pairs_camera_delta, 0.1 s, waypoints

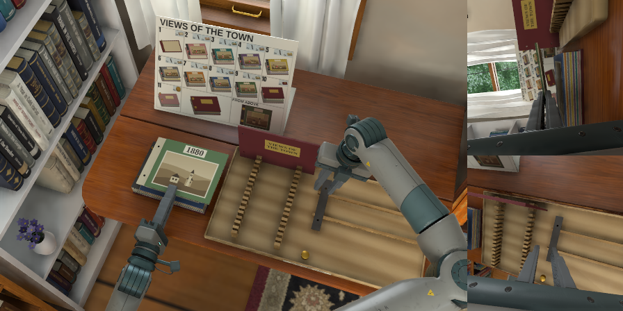R 237 82 1301, -18 47 86, 95 31 3, 26. L -168 97 1367, 31 -84 45, 9 50 86, 4. Base. Camera 1305, -4 -49 -87

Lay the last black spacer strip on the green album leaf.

R: position x=+7 y=+32 z=+57 rotation rx=-1.0 ry=+11.8 rz=-3.5 | L: position x=+0 y=+1 z=+4 rotation rx=+0.1 ry=+0.3 rz=+0.1 grip=-4 | base forward=+0 left=+0 turn_left=+0.0
